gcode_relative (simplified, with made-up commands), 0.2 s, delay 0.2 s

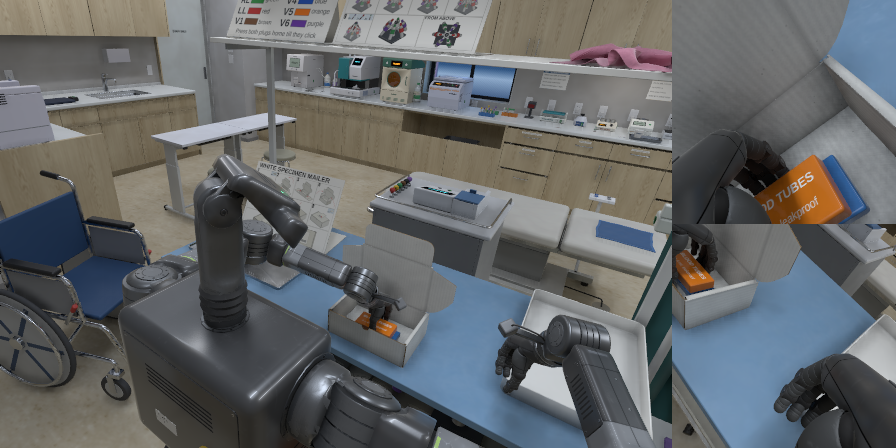R 409 -363 150, -15 12 -98, 90 42 -9, 34, tips 15 22 124, 21 71 125, 4 71 125, -12 72 122, -27 74 109. L 516 -17 35, 0 0 -100, -100 -2 0, 51, tips 15 -12 124, 21 -79 126, 4 -79 126, -12 -79 122, -28 -77 109. Base. Camera -287 -373 788, 75 48 -45, 56 -83 4

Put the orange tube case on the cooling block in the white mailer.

T1 G91 G1 X0.0 Y0.0 Z0.0 A0.0 B0.0 C0.0 S33.6
T2 G91 G1 X0.0 Y0.0 Z0.0 A0.0 B0.0 C0.0 S63.0
T2 M100 (thumb) 0.0 4.9 -0.1
T2 M100 (index) 0.0 -4.3 -0.1
T2 M100 (middle) 0.0 -4.1 -0.1
T2 M100 (ring) 0.1 -5.0 0.0
T2 M100 (little) 0.0 -5.9 0.0
